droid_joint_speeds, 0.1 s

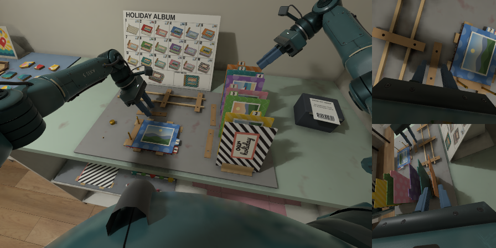R joints 75 49 -47 41 102 -104 -65, 560 -409 180, 9 66 -74, 88 -40 -24, 22. L joints 81 3 -94 35 -66 76 -84, 588 4 33, -15 -39 -91, -94 35 0, 37. Torso joints 345. Base. Head -14 49. Camera 105 -19 471, 64 -16 -75, -25 -97 0

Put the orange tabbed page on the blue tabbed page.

[-0.10, 0.00, 0.01, 0.09, 0.02, 0.08, 0.03, 0.80, -0.03, -0.05, 0.00, -0.08, 0.00, -0.01, -0.04, 0.67, 0.000, 0.000, 0.000, 0.00, 0.00, 0.00]
